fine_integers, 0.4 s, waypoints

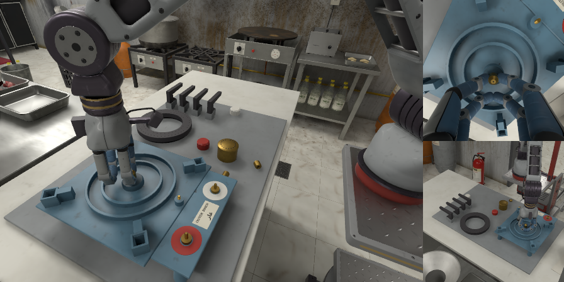R 836 335 90, 0 1 -100, -62 79 1, 11, tips 18 -13 146, 18 14 146, -18 5 143, -18 -7 143. Base. Camera 553 557 417, 31 -74 -59, -91 -41 4
83611,33536,9019,-10222,29656,181,1088,1836,-1330,14630,1842,1358,14647,-1842,523,14324,-1842,-655,14330,0,0,0

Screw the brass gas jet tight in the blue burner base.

84030,31946,9080,4267,31137,137,0,1831,-243,14205,1842,-340,13912,-1842,-242,13942,-1842,126,13990,15,-1,1
